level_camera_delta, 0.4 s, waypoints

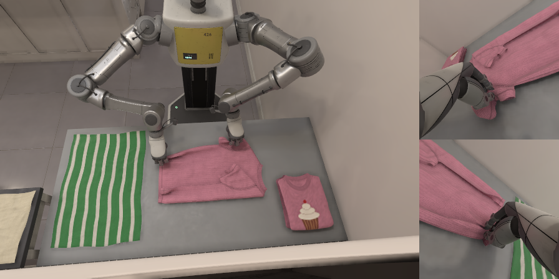R -186 1022 409, 0 100 3, 8 3 -100, 0, tips 19 51 131, 26 61 135, 6 60 134, -11 56 131. L 135 1010 501, -1 100 2, -36 -2 93, 0, tips 19 -49 131, 25 -62 136, 6 -59 134, -11 -55 132. Base. Camera 1844, 3 89 45, 100 -3 0

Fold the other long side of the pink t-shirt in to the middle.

R501486497511500501501t502523488i495479491m500492496r500499500 L501466487510507504500t502476487i497521490m500508496r500499500 B500500500
